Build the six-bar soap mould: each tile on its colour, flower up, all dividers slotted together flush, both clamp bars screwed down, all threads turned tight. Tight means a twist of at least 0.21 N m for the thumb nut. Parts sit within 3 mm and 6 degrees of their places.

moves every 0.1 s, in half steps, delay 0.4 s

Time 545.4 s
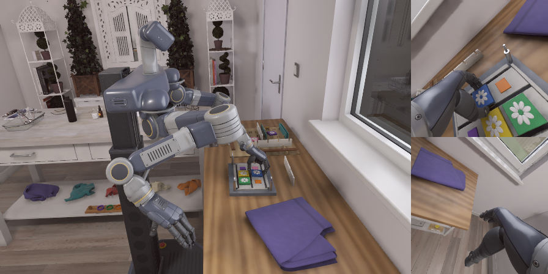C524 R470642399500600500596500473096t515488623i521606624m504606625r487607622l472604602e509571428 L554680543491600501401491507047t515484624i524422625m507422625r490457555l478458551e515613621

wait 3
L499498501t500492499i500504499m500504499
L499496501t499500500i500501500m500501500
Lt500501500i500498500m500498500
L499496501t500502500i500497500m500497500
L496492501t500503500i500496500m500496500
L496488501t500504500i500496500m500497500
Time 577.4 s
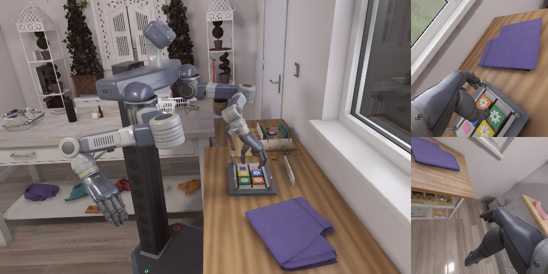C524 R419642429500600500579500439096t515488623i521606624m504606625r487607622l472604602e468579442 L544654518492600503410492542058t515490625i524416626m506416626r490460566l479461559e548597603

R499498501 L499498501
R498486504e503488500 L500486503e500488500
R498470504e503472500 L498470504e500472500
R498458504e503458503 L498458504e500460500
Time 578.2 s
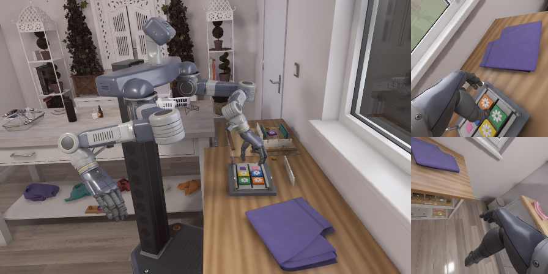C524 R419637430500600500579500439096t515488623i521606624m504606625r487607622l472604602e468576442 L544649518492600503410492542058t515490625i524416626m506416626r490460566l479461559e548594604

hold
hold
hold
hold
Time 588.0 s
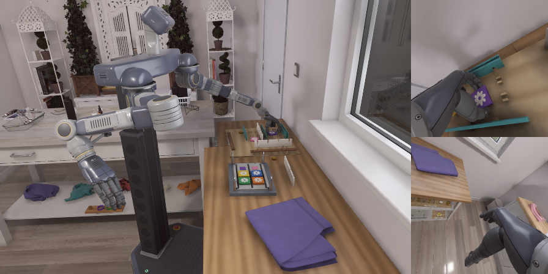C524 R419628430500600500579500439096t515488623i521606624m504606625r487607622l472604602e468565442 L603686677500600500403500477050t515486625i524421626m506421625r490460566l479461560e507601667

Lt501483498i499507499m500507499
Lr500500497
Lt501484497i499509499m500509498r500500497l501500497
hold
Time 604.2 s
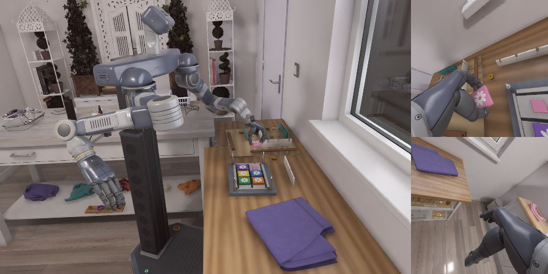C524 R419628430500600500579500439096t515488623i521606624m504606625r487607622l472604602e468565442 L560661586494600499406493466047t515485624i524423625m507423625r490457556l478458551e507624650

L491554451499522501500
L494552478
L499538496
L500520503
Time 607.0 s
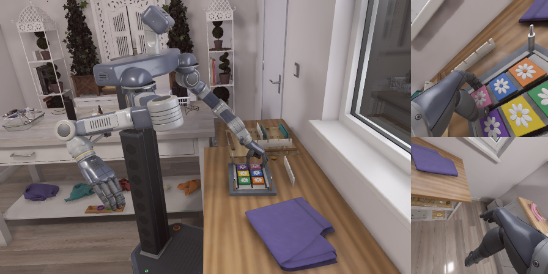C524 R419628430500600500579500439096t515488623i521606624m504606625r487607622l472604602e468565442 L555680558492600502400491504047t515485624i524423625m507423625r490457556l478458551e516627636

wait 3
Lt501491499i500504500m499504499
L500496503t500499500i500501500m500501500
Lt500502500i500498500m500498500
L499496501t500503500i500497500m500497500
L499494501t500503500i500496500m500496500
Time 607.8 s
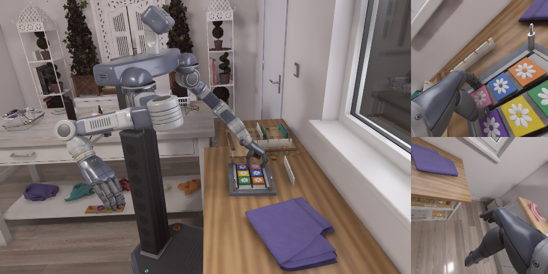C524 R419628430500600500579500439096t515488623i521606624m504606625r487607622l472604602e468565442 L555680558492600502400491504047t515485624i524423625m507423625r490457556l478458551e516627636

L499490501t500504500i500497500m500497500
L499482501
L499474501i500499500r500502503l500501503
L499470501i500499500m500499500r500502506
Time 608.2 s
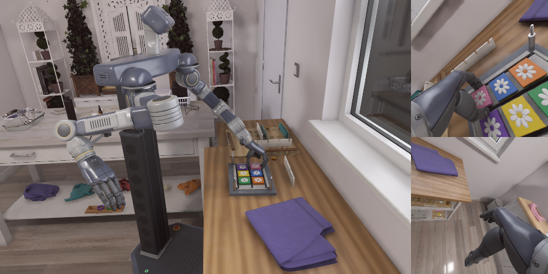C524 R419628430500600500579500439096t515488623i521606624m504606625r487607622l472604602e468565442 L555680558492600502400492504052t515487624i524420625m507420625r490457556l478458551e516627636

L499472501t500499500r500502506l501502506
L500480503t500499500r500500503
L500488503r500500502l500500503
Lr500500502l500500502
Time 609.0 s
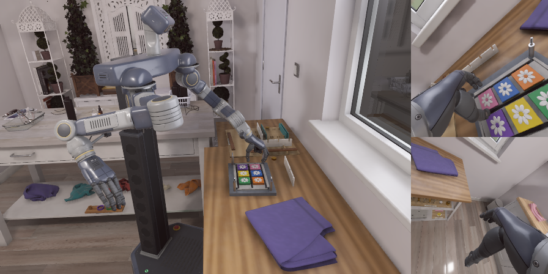C524 R419628430500600500579500439096t515488623i521606624m504606625r487607622l472604602e468565442 L555671558492600502400492504058t515490624i524417625m507417625r490460563l478460557e518626636

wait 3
L514492501t500491500i500509500m500508500e514490498
L534486496499502499500t500488500i500512500m500512500
L558488493499502496500t500488500i500512500m500512500
L578492491497502494500t500490500i500512500m500512500
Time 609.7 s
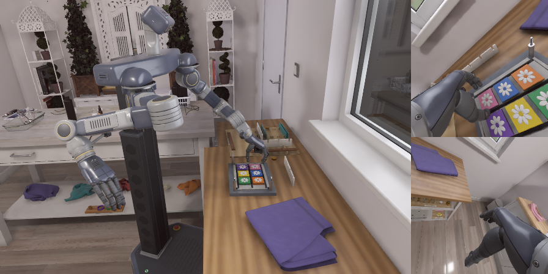C524 R419628430500600500579500439096t515488623i521606624m504606625r487607622l472604602e468565442 L555672558492600502400492504058t515490624i524417625m507417625r490460566l478460559e518626636

L595496489499502493500t500491500i500507500m500510500e536474478
L604500487499502493500t500492500i500505500m500505500e541470474
L601502486497502494500t500497500i500503500m500503500e535474471
L588504490497502494500t500501500i500501500e528480472
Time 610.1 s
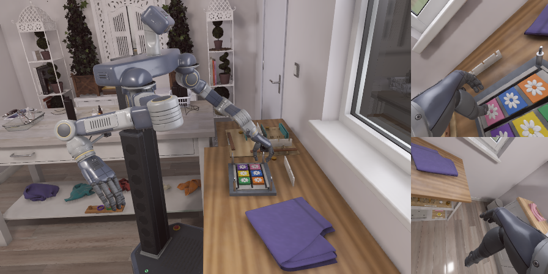C524 R419628430500600500579500439096t515488623i521606624m504606625r487607622l472604602e468565442 L565670557493600501400493505034t515478624i524429625m507429625r490460566l478460559e521623635

L567508493497502494500t500496499i499503499m500504499r500500499e521486476
L546510494497502494500t500498500i500501500m500501500r499500500
L526508498499500496500t501495499i500503500m500502499r500500499
L507506502t501490497i500505499m499504498r500500497l501500498
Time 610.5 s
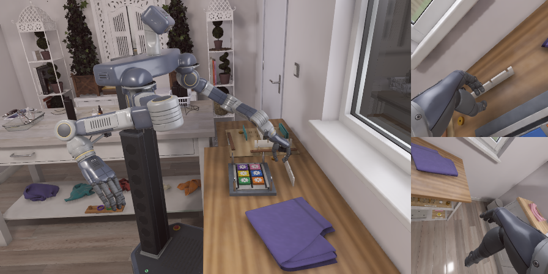C524 R419628429500600500579500439096t515488623i521606624m504606625r487607622l472604602e468565442 L590670553498600501400498507019t515471624i524436625m507437625r490460566l478460559e531617627

Lt500501500i500499500m500499500r501500500l500501500
L499502501i500498500m500498501r500500501
Lt499506502i500497501
hold
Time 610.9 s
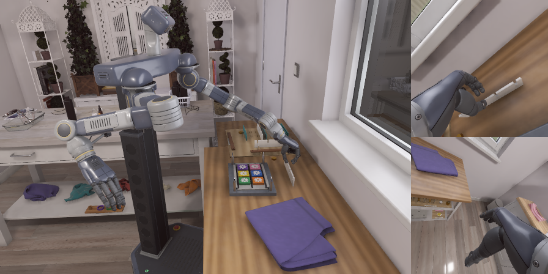C524 R419628430500600500579500439096t515488623i521606624m504606625r487607622l472604602e468565442 L596672552500600500400500507011t516466623i524440625m506440624r490460565l479460559e533616625

hold
hold
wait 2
L497504503
L497510506
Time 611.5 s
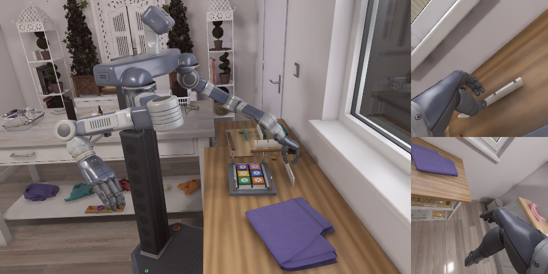C524 R419628430500600500579500439096t515488623i521606624m504606625r487607622l472604602e468565442 L596673552500600500400500507016t515469624i524438625m506438625r490460566l478461559e533616624

L497516506
L496520504
L496520504500502500500
L497520503
L500518503
L499514501
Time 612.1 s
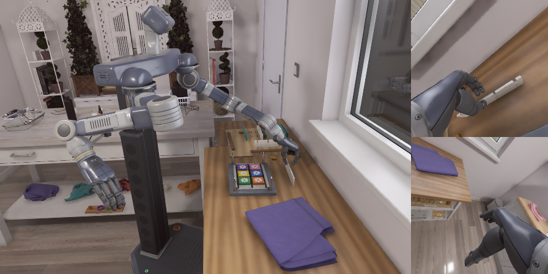C524 R419628430500600500579500439096t515488623i521606624m504606625r487607622l472604602e468565442 L596675553500600500400500507016t515469624i524438625m506438625r490460566l478461559e531617625

L499508501
L499504501
hold
L499500501
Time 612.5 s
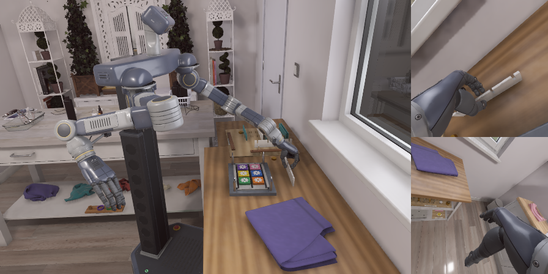C524 R419628430500600500579500439096t515488623i521606624m504606625r487607622l472604602e468565442 L596680553500600500400500508016t515469624i524438625m506438625r490460566l478461559e530619624

hold
hold
hold
hold
hold
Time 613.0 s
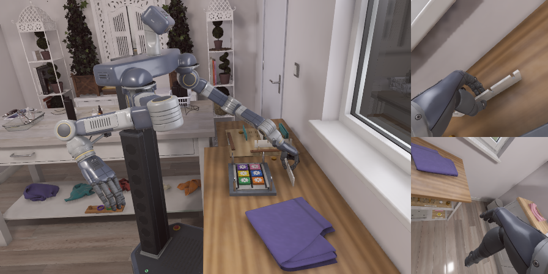C524 R419628430500600500579500439096t515488623i521606624m504606625r487607622l472604602e468565442 L596681553500600500400500508016t515469624i524438625m506438625r490460566l478461559e530619624

Lt500494500i500505500m500505500
hold
Lt500494500i500506500m500505500
Lt500495500i500506500m500505500
Lt500495500i500506500m500505500
Lt500500499i500502500m500505500
Lt501491497i499504498m500503498
Lt502482493i498507496m499505496r500500497l501499498
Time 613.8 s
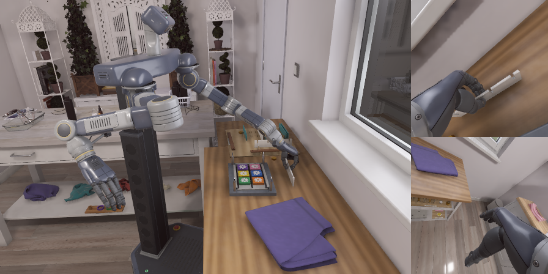C524 R419628430500600500579500439096t515488623i521606624m504606625r487607622l472604602e468565442 L596681553500600500400500508005t515463625i524443626m506443625r490460566l478461559e530619624

Lt503476490i498510495m499507494l501499497
Lt502478491m499509495r500500497
Lr500500497l501499498
Lt502480492i497511496r500500497l501499498
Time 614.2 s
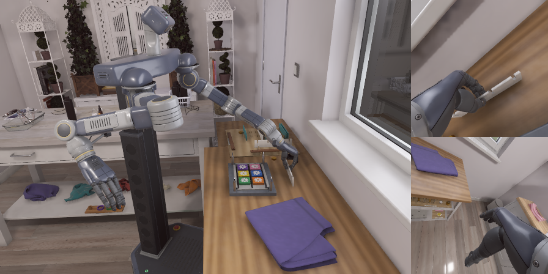C524 R419628430500600500579500439096t515488623i521606624m504606625r487607622l472604602e468565442 L596681553500600500400500508003t515464625i524446626m507446626r490460566l478461559e530619624

Lt503480492l500500498
Lr500500497l500500498
hold
L499496501r500499497l500499498
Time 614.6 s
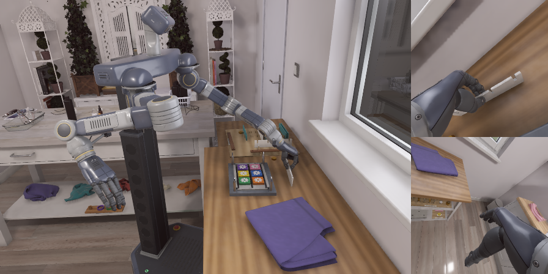C524 R419628430500600500579500439096t515488623i521606624m504606625r487607622l472604602e468565442 L596681553500600500400500508001t515461624i525446625m506445625r490460562l479460556e530619624

L499490501
L499480501
L497468503r500499499l500499498e510486505
L490450501e512480508
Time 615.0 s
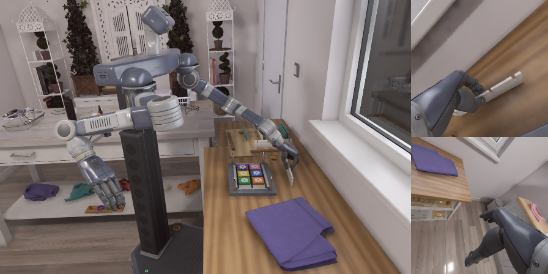C524 R419628430500600500579500439096t515488623i521606624m504606625r487607622l472604602e468565442 L596681553500600500400500508001t515461624i524446625m506445625r490460558l479460553e530619624

L479426498501498499500e512480510
L462416491500496497500r499499499e511482509
L440416484499494499500e508486503
L422428479499494499500e506494495
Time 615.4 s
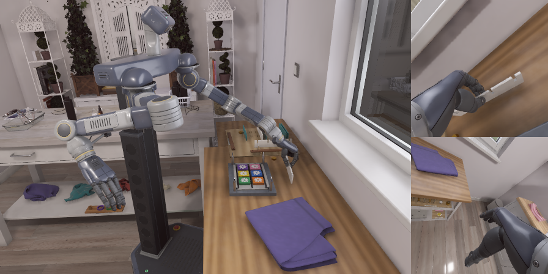C524 R419628430500600500579500439096t515488623i521606624m504606625r487607622l472604602e468565442 L595676553500600500400500508001t515461624i524446625m506445625r490459557l478459551e531618625

L409442474500494497500e505500485
L402466473500494497500e503508476
L402494473500494497500e496518471
L423526478e488526475
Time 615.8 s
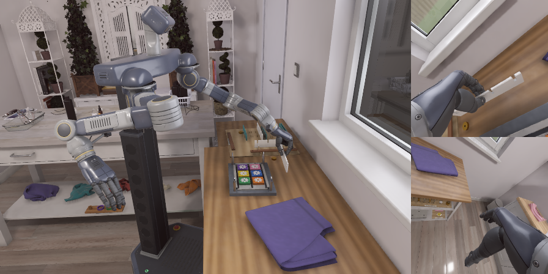C524 R419628430500600500579500439096t515488623i521606624m504606625r487607622l472604602e468565442 L583656549502600499400502504001t515461624i524446625m506445625r490458556l478458551e533614627

L461560490500498500500e481528491
L487572498e479526500
L497560503e483520502
L497538503e490512501
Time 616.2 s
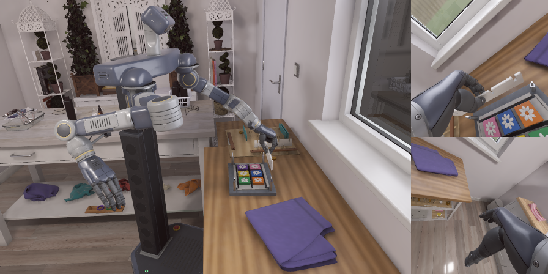C524 R419628429500600500579500439096t515488623i521606624m504606625r487607622l472604602e468565442 L565653544505600499400505501001t515461624i524446625m506445625r490458556l478458551e533616623

L500518503
L499506501
hold
hold
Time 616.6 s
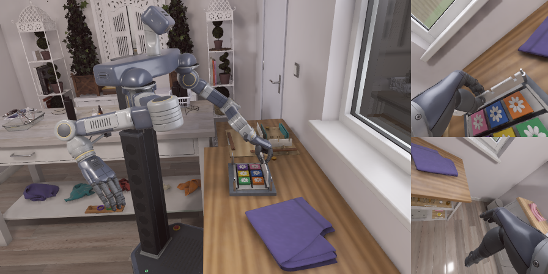C524 R419628430500600500579500439096t515488623i521606624m504606625r487607622l472604602e468565442 L562667543504600500400504500001t515461624i524446625m506445625r490458556l478458551e528622622

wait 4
L498504504
L497508503
L497510503500502497500
L497512503
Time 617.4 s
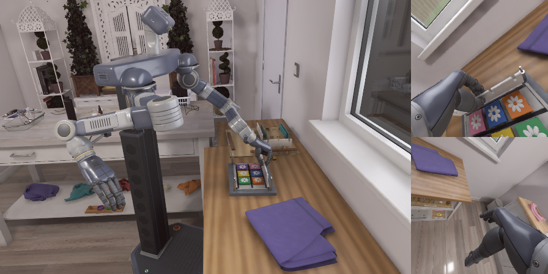C524 R419628429500600500579500439096t515488623i521606624m504606625r487607622l472604602e468565442 L562668543504600500400504500001t515461624i524446625m506445625r490458556l478458551e528622622

L498512504
L498510504499500499500
L497506503
L499504501
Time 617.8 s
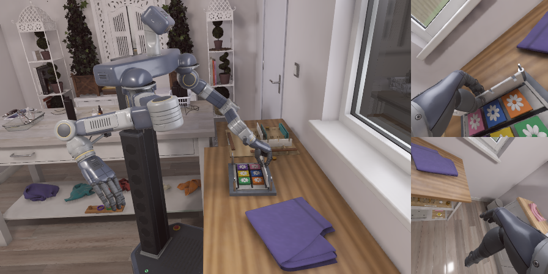C524 R419628429500600500579500439096t515488623i521606624m504606625r487607622l472604602e468565442 L562670543505600500400505501001t515461624i524446625m506445625r490458556l478458551e527623622

L499504501
L499506501
L499508501
L500508503
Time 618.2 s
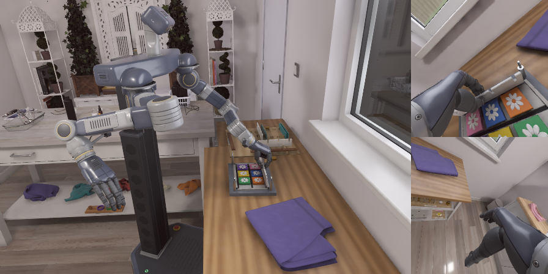C524 R419628430500600500579500439096t515488623i521606624m504606625r487607622l472604602e468565442 L562673543506600499400506501001t515461624i524446625m506445625r490458556l478458551e526624623

L500508503
L500506503
L499504501
L499504501
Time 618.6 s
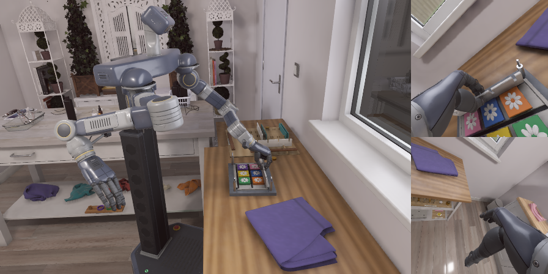C524 R419628429500600500579500439096t515488623i521606624m504606625r487607622l472604602e468565442 L562674543506600499400506501001t515461624i524446625m506445625r490458556l478458551e526625623

hold
hold
hold
hold
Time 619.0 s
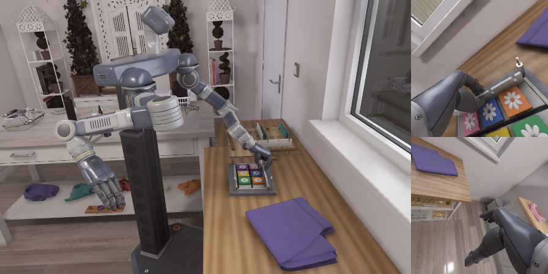C524 R419628429500600500579500439096t515488623i521606624m504606625r487607622l472604602e468565442 L562676543506600499400506501001t515461624i524446625m506445625r490458556l478458551e525625623

hold
Lt502490497i498506498m500505498
L499498501t499500500i500501500m500501500
L499496501t500501500i500498500m500498500
L500496503t500502500i500497500m500497500
L500494503t500503500i500496500m500496500
L500490503t500505500i500494500m500495500r500501502l500501501
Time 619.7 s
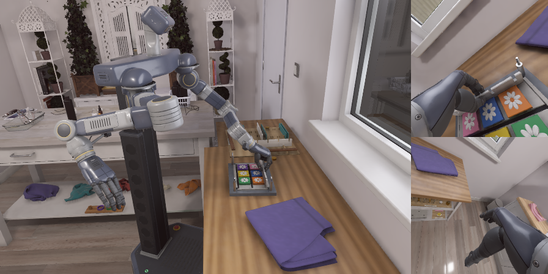C524 R419628429500600500579500439096t515488623i521606624m504606625r487607622l472604602e468565442 L562676543506600499400506501001t515461624i524445626m507445625r490458556l478458551e525625623

L499486501r501503503l501502505
L499484501r500501506l500501504e508490500
L498472504r500501504l501502504e511486501
L500458508500502500500t501501500r500500503l501501504e511486506
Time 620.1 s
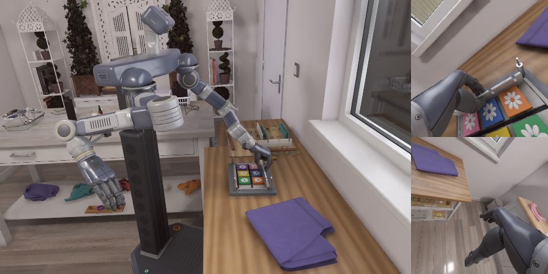C524 R419628429500600500579500439096t515488623i521606624m504606625r487607622l472604602e468565442 L562675543506600499400506501007t514464624i524443626m507442625r490458556l478458551e525625623

L509446527500512500500r500500502l501501504e508478536
L519442553500526503500r500500502e501466572
L526460576500538503500r500500502e482460603
L530482589501544501500r500500502l500500501e466454617
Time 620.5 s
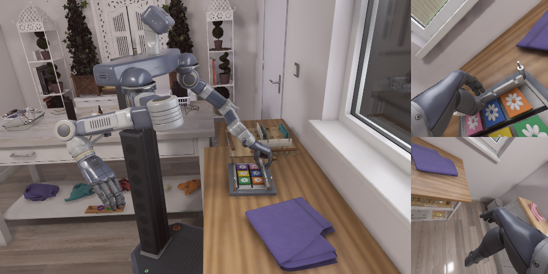C524 R419628429500600500579500439096t515488623i521606624m504606625r487607622l472604602e468565442 L562671543506600499400506501015t514468624i524438626m507438625r490460561l478460555e527623623

L531494593501546501500r500500502e456444613
L531502591500546503500e457432601
L531506591500548503500e465418586
L531506588501548501500e477404570
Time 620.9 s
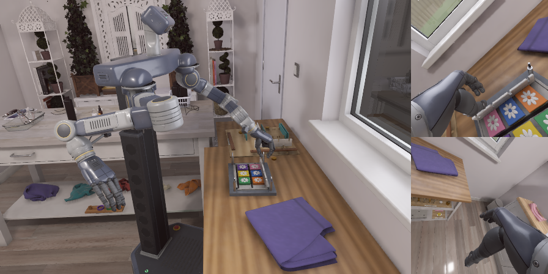C524 R419628429500600500579500439096t515488623i521606624m504606625r487607622l472604602e468566442 L566660556505600499403505523016t515469624i524438626m507438625r490460564l479461559e524614644

L529502579500542500500
L526502571500536500500
R499500501 L524502565500532500500
L524502565500532500500
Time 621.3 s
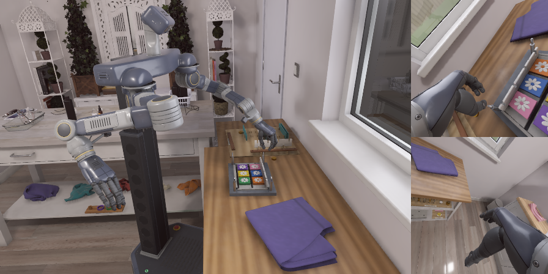C524 R419628430500600500579500439096t515488623i521606624m504606625r487607622l472604602e468565442 L572661573502600498415503552016t515469624i524438626m507438625r490460566l479461559e517602660

L522502563501534501500e474540507
L521502568501538501500e475564499
L526504579501544501500e491552490
L530506586501548501500e515528481
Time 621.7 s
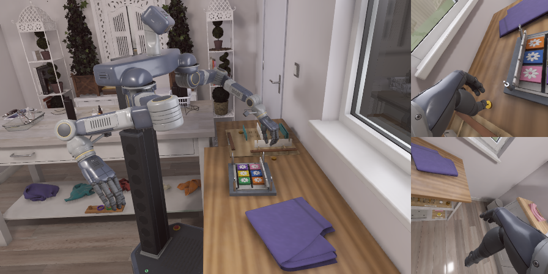C524 R419628430500600500579500439096t515488623i521606624m504606625r487607622l472604602e468565442 L579662590502600498433503574016t515469624i524438626m507438625r490460566l479461559e515585668

L531508588500550500500e535510473
L530510584501546499500
L526516576504542499500
L518522562503534500500
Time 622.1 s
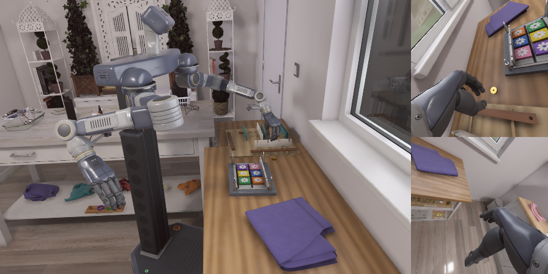C524 R419628430500600500579500439096t515488623i521606624m504606625r487607622l472604602e468565442 L585663606500600499456501590016t515469624i524438626m507438625r490460566l479461559e510595668

L512526543501520499500
L506524524501510499500
L502516511
L500508503
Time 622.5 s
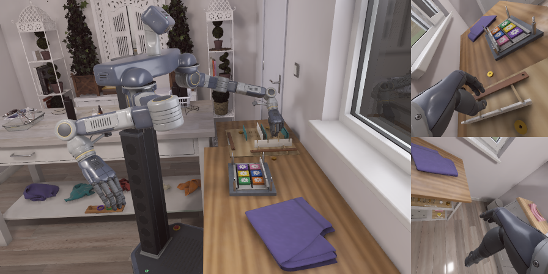C524 R419628430500600500579500439096t515488623i521606624m504606625r487607622l472604602e468565442 L591665624500600499490501599016t515469624i524438626m507438625r490460566l479461559e519597661

hold
hold
hold
hold
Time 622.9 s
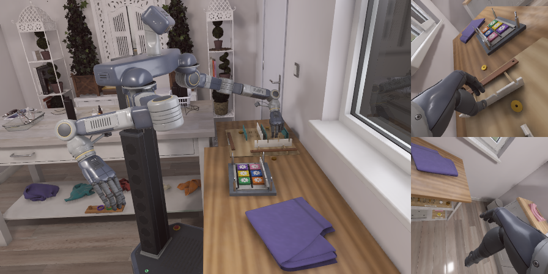C524 R419628430500600500579500439096t515488623i521606624m504606625r487607622l472604602e468565442 L594670630500600499500501600016t515469624i524438626m507438625r490460566l479461559e525598655

hold
L497498500
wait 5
L497498500
hold
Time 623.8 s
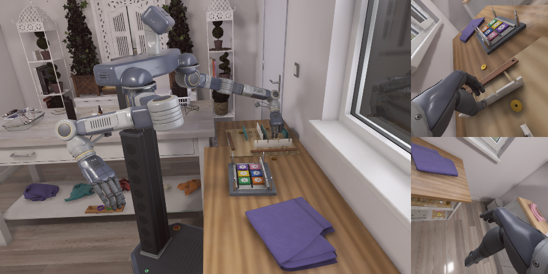C524 R419628430500600500579500439096t515488623i521606624m504606625r487607622l472604602e468565442 L594671630500600500500500600016t515469624i524438626m507438625r490460566l479461559e524598655

Le499516493
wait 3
L499504501
L499510501
L497516500
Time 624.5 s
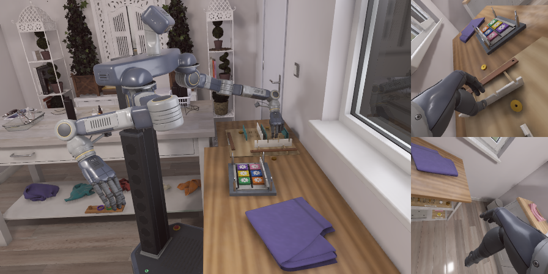C524 R419628430500600500579500439096t515488623i521606624m504606625r487607622l472604602e468565442 L594671630500600500500500600016t515469624i524438626m507438625r490460566l479461559e524600655

L497520500
L497520503
L499520501
L499516501
L497512500
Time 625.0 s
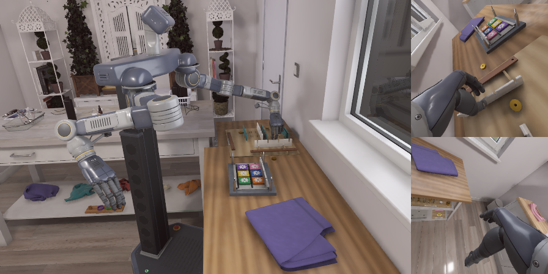C524 R419628430500600500579500439096t515488623i521606624m504606625r487607622l472604602e468565442 L593673630500600500500500600016t515469624i524438626m507438625r490460566l479461559e524601654

L499508501
L500504500
hold
L497500500
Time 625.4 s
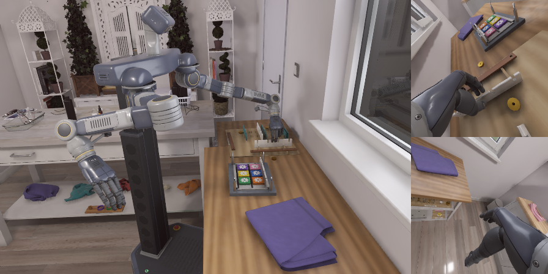C524 R419628430500600500579500439096t515488623i521606624m504606625r487607622l472604602e468565442 L593677630500600500500500600016t515469624i524438626m507438625r490460566l479461559e525603652

hold
hold
hold
hold
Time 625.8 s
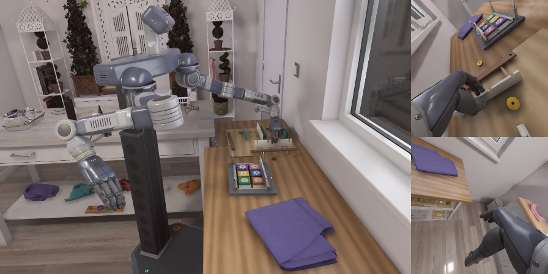C524 R419628430500600500579500439096t515488623i521606624m504606625r487607622l472604602e468565442 L594679630500600500500500600016t515469624i524438626m507438625r490460566l479461559e526604651

hold
Lt500495500i500506500m500505500
hold
Lt500495500i500507500m500505500
Lt500495500i500507500m500505500
Lt500496500i500506499m500505500
Lt500501500i499502499m500505500
Lt500494498i499505498m500502499
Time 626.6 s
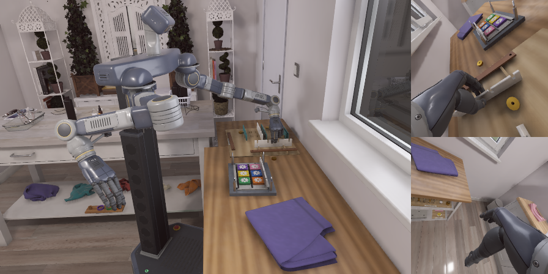C524 R419628430500600500579500439096t515488623i521606624m504606625r487607622l472604602e468565442 L594679630500600500500500600007t515465624i524443626m507442625r490460566l479461559e526604651

Lt501485495i498508497m499504497r500499498l500500498
Lt502477491i497511496m499507495r500500497l501500497
Lt502476490i497512495m499509495
Lt502478491r500500497l501499497
